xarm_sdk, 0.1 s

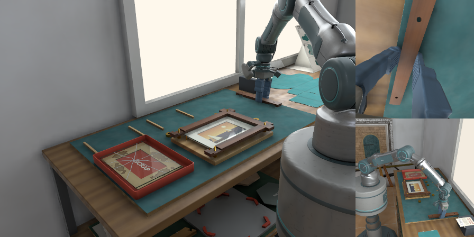R 656 -257 26, -3 9 -100, -21 97 9, 29. Base. Camera -416 672 557, 83 -39 -40, -45 -89 -6
arm.set_servo_cartesian([656.2, -256.8, 26.1, 174.8, -0.4, -167.9])
arm.set_gripper_position(272)
base.move(0.0, 0.0, 0.0)

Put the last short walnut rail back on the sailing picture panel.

arm.set_servo_cartesian([656.9, -257.0, 55.3, 174.8, -0.4, -167.8])
arm.set_gripper_position(217)
